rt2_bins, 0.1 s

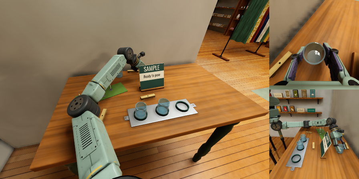R 931 -212 886, 36 -61 -71, -86 -51 0, 54. Base. Camera 240 -14 1289, 77 -13 -63, -17 -99 0

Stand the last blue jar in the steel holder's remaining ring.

0 128 128 133 128 128 128 153 128 128 128
